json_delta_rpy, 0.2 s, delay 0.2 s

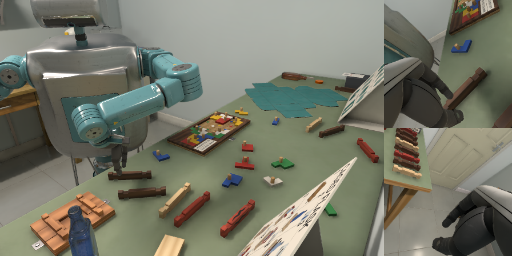R 380 -441 975, 0 0 -100, 100 0 0, 12, tips 15 28 125, 15 65 126, 7 43 74. L 412 95 854, 2 0 -100, 96 -29 2, 13, tips 15 -27 125, 15 -66 125, 7 -44 74. Base. Camera 1127 177 1310, -88 17 -43, 20 98 -3

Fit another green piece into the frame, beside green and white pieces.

{"left": {"position": {"x": 17.6, "y": 41.6, "z": -0.3}, "rotation": {"roll": -0.1, "pitch": 0.0, "yaw": 18.4}}}
